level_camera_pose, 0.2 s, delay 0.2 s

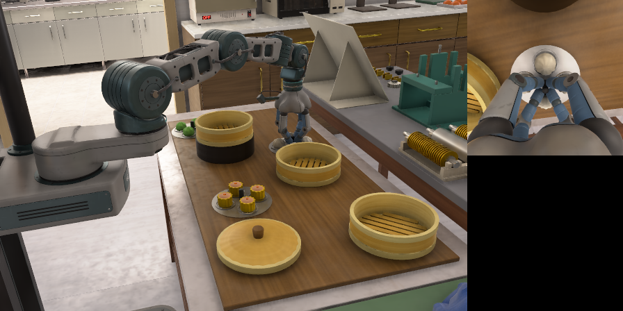R 157 550 1315, 0 100 0, 68 0 74, 13, tips 0 -16 157, 16 0 157, 0 16 157, -16 0 157. Base. Camera 1306, -2 42 91, 100 5 0
R539638579500600500568500574013t500500500i500500500m500500500r500500500 B500500500

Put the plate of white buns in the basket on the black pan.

R539638579500600500568500574000t500507498i490500496m500490496r509500496
